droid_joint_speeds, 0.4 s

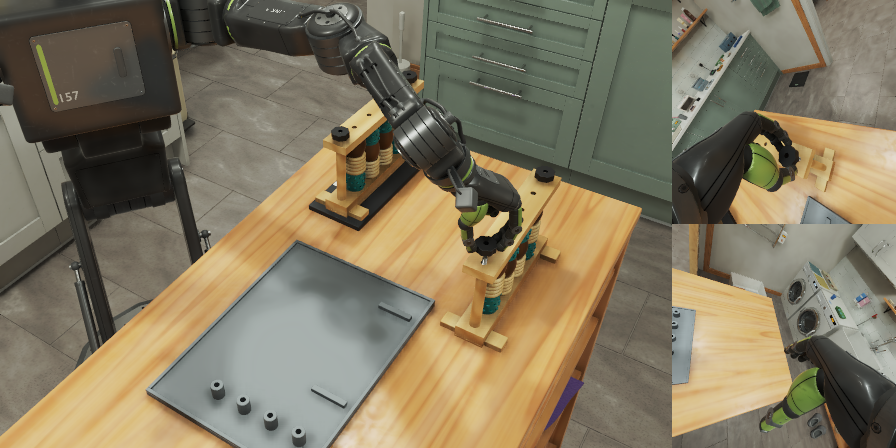R joints 91 33 -55 87 -121 100 -138, 580 -180 341, 0 0 -100, 100 0 0, 96, tips 15 -12 123, 21 106 124, 4 106 125, -13 107 122, -28 104 102. L joints 102 33 -111 38 71 -88 88, 631 489 204, -1 -1 -100, -9 -100 1, 26, tips 15 -25 124, 24 -67 125, 6 -66 125, -10 -43 56, -22 -42 51. Torso joints 455. Base. Camera 1302 27 938, -71 24 -66, 34 94 -2

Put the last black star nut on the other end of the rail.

[0.00, 0.00, 0.00, 0.00, 0.00, 0.00, 0.00, 0.00, 0.000, 0.000, 0.000, 0.000, 0.000, 0.000, 0.000, 0.000, 0.000, 0.000, 0.000, 0.000, 0.000, 0.000, 0.000, -0.01, 0.05, 0.00, 0.10, -0.03, 0.03, 0.08, 0.88, 0.000, 0.000, 0.000, 0.000, 0.000, 0.000, 0.000, 0.000, 0.000, 0.000, 0.000, 0.000, 0.000, 0.000, 0.000, 0.000, 0.000, 0.000, 0.000]
